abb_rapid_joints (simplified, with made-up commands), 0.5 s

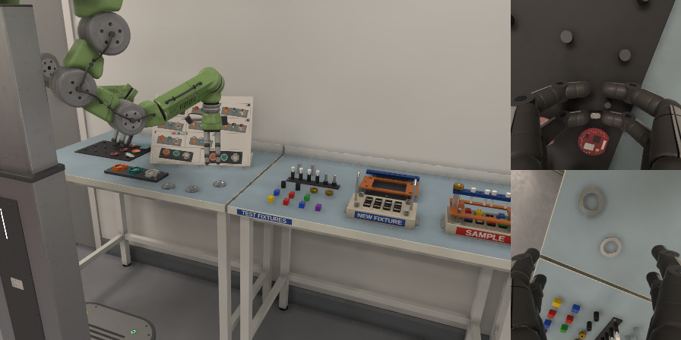R joints 30 -36 77 71 122 145 64, 372 -367 135, 0 0 -100, 89 46 0, 126, tips 18 -74 147, 18 74 147, -18 74 147, -18 -74 147. L joints 0 42 3 38 136 104 -16, 624 245 8, -5 20 -98, 97 26 1, 11, tips 18 13 131, 18 -14 131, -18 -14 130, -18 15 130. Torso joints 761. Base. Camera -878 -1041 612, 87 35 -36, 38 -92 1
T_ROB_R: MoveAbsJ [30.2,-36.2,77.1,70.8,122.0,145.3,64.1], v10, fine, tool0;
T_ROB_R: g_MoveTo 126.1;
T_ROB_R: Set_thumb [18.4,-73.8,146.7];
T_ROB_R: Set_index [18.4,73.7,146.7];
T_ROB_R: Set_middle [-18.4,73.7,146.7];
T_ROB_R: Set_ring [-18.4,-73.7,146.7];
T_ROB_L: MoveAbsJ [-0.3,41.6,3.4,38.0,135.8,103.7,-15.8], v10, fine, tool0;
T_ROB_L: g_MoveTo 10.9;
T_ROB_L: Set_thumb [18.3,13.4,130.5];
T_ROB_L: Set_index [18.4,-13.6,130.7];
T_ROB_L: Set_middle [-18.4,-14.4,130.2];
T_ROB_L: Set_ring [-18.4,14.5,130.3];
Set_torso [760.9];
Set_base [0.0,0.0,0.0];

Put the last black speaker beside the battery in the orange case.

T_ROB_R: MoveAbsJ [30.2,-36.1,77.1,70.7,122.0,145.3,64.1], v10, fine, tool0;
T_ROB_L: MoveAbsJ [-0.4,41.8,3.2,37.7,135.8,103.4,-15.6], v10, fine, tool0;
T_ROB_L: g_MoveTo 0.0;
T_ROB_L: Set_thumb [18.3,6.7,130.6];
T_ROB_L: Set_index [18.4,-4.4,130.8];
T_ROB_L: Set_middle [-18.4,-13.8,131.2];
T_ROB_L: Set_ring [-18.4,14.7,130.3];
Set_base [-0.1,0.0,0.0];
